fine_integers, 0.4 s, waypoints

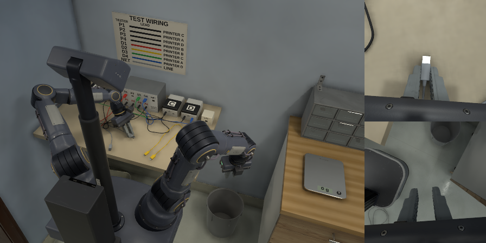R 274 -384 135, 18 10 -98, 49 -87 0, 22. L 464 163 15, -14 -40 -90, -94 33 0, 13. Base. Camera -547 -414 1116, 72 21 -66, 31 -95 3
27446,-38378,13539,-29685,-7852,-3064,2154,46429,16340,1512,15945,-22524,3574,1339,0,0,0

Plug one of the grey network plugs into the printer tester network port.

27462,-38379,13545,-29680,-7852,-3062,2154,46873,16227,3831,16609,-22093,3715,11,-5,-1,-3
